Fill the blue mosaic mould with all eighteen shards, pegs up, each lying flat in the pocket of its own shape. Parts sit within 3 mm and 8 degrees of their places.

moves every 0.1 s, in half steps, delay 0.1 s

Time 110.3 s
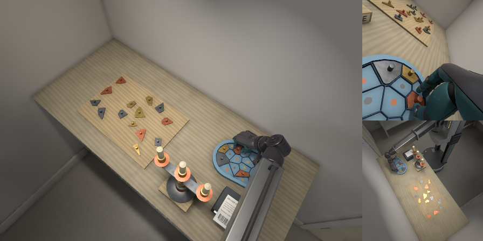C561 R569732345500600500432500573020t515530622i524565623m506566623r491531578l482533569e578679307

R486404514500504500500l500500501
R480400521500508500500
R475398523500510500500
R473400522500510500500
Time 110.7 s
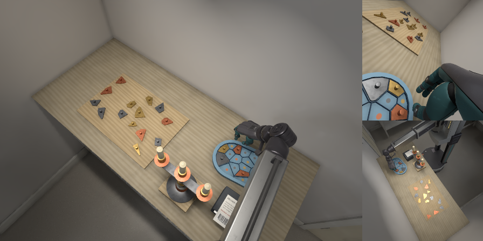C561 R567715348500600500434500575020t515530622i524565623m506566623r491531578l482532570e574662309

R472400520499510502500
R469402517501510503500
R464402517502510501500
R460404518500512500500
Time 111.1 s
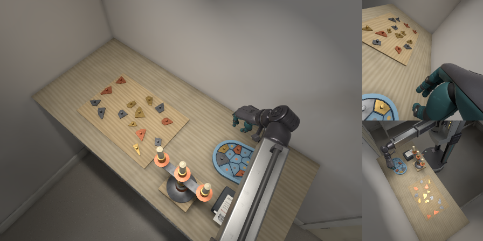C561 R559690353500600500441500580020t515530622i524565623m506566623r491531578l482532570e567642311

R453410519500514500500
R443416524499516502500
R432432531499522502500
R421450538502526501500
